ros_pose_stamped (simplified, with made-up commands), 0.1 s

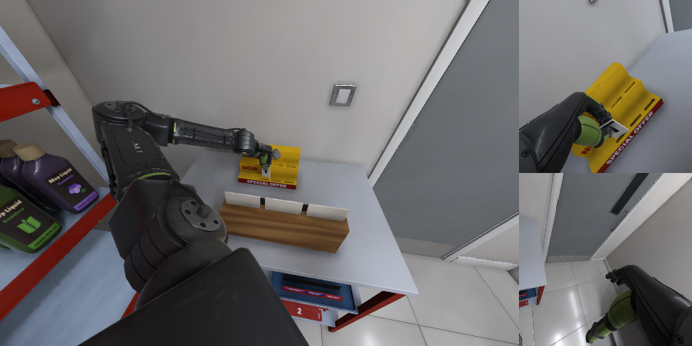R 405 -228 501, 0 0 -100, 100 0 0, 96, tips 15 -12 123, 21 106 124, 4 106 125, -13 107 122, -28 104 102. L 399 533 120, 13 6 -99, -86 -48 -14, 0, tips 15 -39 124, 24 -53 125, 6 -54 125, -10 -43 56, -22 -42 50. Base. Head 57 41. Camera 67 72 579, 41 63 -66, 84 -55 0
right_pose: {position: {x: 0.4047, y: -0.2278, z: 0.5005}, orientation: {x: -0.707, y: -0.707, z: 0.001, w: 0.000}}
right_gripper: {position: 0.0960}
right_thumb: {thumb_x: 0.0149, thumb_y: -0.0120, thumb_z: 0.1231}
right_index: {index_x: 0.0211, index_y: 0.1056, index_z: 0.1242}
right_middle: {middle_x: 0.0039, middle_y: 0.1063, middle_z: 0.1253}
right_ring: {ring_x: -0.0126, ring_y: 0.1067, ring_z: 0.1216}
right_little: {little_x: -0.0282, little_y: 0.1043, little_z: 0.1022}
left_pose: {position: {x: 0.3995, y: 0.5330, z: 0.1200}, orientation: {x: -0.860, y: 0.506, z: -0.039, w: 0.060}}
left_gripper: {position: 0.0000}
left_thumb: {thumb_x: 0.0153, thumb_y: -0.0390, thumb_z: 0.1239}
left_index: {index_x: 0.0241, index_y: -0.0534, index_z: 0.1253}
left_middle: {middle_x: 0.0064, middle_y: -0.0544, middle_z: 0.1250}
left_ring: {ring_x: -0.0099, ring_y: -0.0432, ring_z: 0.0556}
left_little: {little_x: -0.0219, little_y: -0.0420, little_z: 0.0504}
base: {forward: 0.0000, left: 0.0000, turn_left: 0.000}
head: {pan: 0.991, tilt: 0.719}

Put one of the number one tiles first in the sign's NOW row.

right_pose: {position: {x: 0.4054, y: -0.2280, z: 0.5002}, orientation: {x: -0.707, y: -0.707, z: 0.000, w: 0.001}}
left_pose: {position: {x: 0.4008, y: 0.5447, z: 0.1205}, orientation: {x: -0.913, y: 0.401, z: -0.031, w: 0.063}}
left_thumb: {thumb_x: 0.0162, thumb_y: -0.0467, thumb_z: 0.1214}
left_index: {index_x: 0.0229, index_y: -0.0488, index_z: 0.1236}
left_middle: {middle_x: 0.0060, middle_y: -0.0504, middle_z: 0.1231}
left_ring: {ring_x: -0.0100, ring_y: -0.0435, ring_z: 0.0555}
left_little: {little_x: -0.0212, little_y: -0.0411, little_z: 0.0509}
base: {forward: 0.0001, left: 0.0000, turn_left: 0.000}
head: {pan: 0.989, tilt: 0.719}
